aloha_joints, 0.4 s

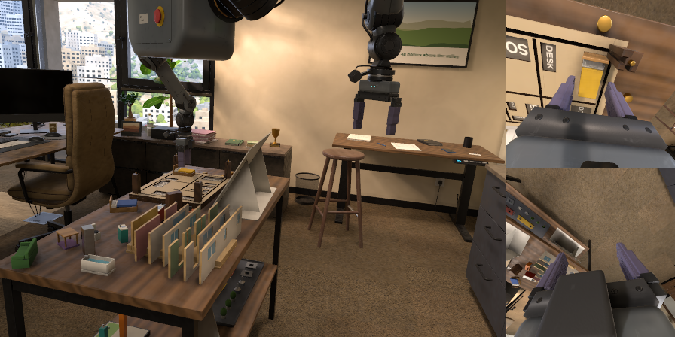R joints -33 127 9 125 -49 9 143, 367 -389 402, 0 0 -100, 0 -100 0, 94. L joints 40 61 -84 53 -45 4 28, 356 608 82, 0 0 -100, 80 59 0, 57. Torso joints 688. Base. Camera -552 -998 544, 62 74 -25, 78 -63 5
[0.694, 1.067, -1.470, 0.917, -0.779, 0.071, 0.495, 0.61, -0.583, 2.214, 0.155, 2.184, -0.854, 0.156, 2.488, 1.00, 0.688, 0.000, 0.000, 0.000]

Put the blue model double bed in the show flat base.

[0.672, 1.266, -1.479, 1.278, -0.757, -0.018, 0.374, 0.85, -0.583, 2.214, 0.155, 2.185, -0.854, 0.156, 2.488, 1.00, 0.688, 0.000, 0.000, 0.000]
